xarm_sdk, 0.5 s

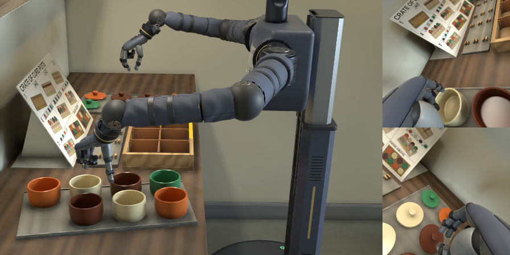R 557 -407 153, 1 1 -100, 98 19 1, 15, tips 15 32 125, 24 61 125, 6 62 125, -10 40 66, -21 39 60. L 565 445 98, 0 0 -100, -72 69 0, 67, tips 15 9 124, 15 -102 125, 7 -43 74, -10 -40 66, -21 -39 59. Base. Camera 327 1789 762, -1 -93 -37, -100 0 2
right.set_servo_cartesian([557.1, -407.3, 152.9, 179.5, -0.2, 101.1])
right.set_gripper_position(129)
right.move_thumb(15.0, 31.9, 124.8)
right.move_index(24.3, 61.2, 125.1)
right.move_middle(6.1, 61.6, 125.5)
right.move_ring(-9.6, 40.0, 65.9)
right.move_little(-21.1, 39.4, 59.8)
left.set_servo_cartesian([565.3, 445.2, 98.1, -179.8, 0.0, -134.0])
left.set_gripper_position(591)
left.move_thumb(14.9, 9.1, 124.0)
left.move_index(14.8, -102.2, 124.8)
left.move_middle(6.5, -43.3, 73.8)
left.move_ring(-9.8, -40.0, 65.8)
left.move_little(-21.5, -39.0, 59.4)
base.move(0.0, 0.0, 0.0)

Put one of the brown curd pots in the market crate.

right.set_servo_cartesian([557.3, -407.3, 153.0, 179.5, -0.2, 101.1])
right.set_gripper_position(132)
right.move_thumb(15.1, 31.5, 124.8)
right.move_index(24.5, 61.4, 125.1)
right.move_middle(6.0, 62.1, 125.4)
right.move_ring(-9.6, 39.9, 65.8)
right.move_little(-20.9, 39.5, 59.8)
left.set_servo_cartesian([579.5, 532.8, 88.6, -180.0, 0.2, -134.0])
left.set_gripper_position(592)
left.move_thumb(14.8, 9.1, 124.2)
left.move_index(14.8, -102.4, 125.2)
left.move_middle(6.5, -43.7, 73.7)
left.move_little(-21.3, -39.0, 59.4)
base.move(0.1, 0.0, 0.0)
